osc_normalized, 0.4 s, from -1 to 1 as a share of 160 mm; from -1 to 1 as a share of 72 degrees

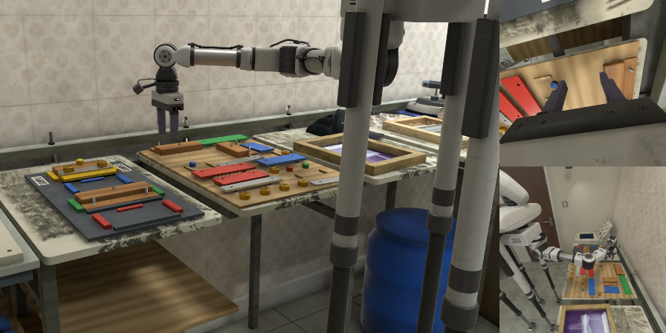R 813 199 93, 0 0 -100, 100 2 0, 61. Base. Camera -613 927 478, 78 -56 -29, -58 -82 3

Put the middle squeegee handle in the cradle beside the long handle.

[0.358, -0.364, -0.056, 0.002, 0.003, -0.006, -0.12, 0.000, 0.000, 0.000]
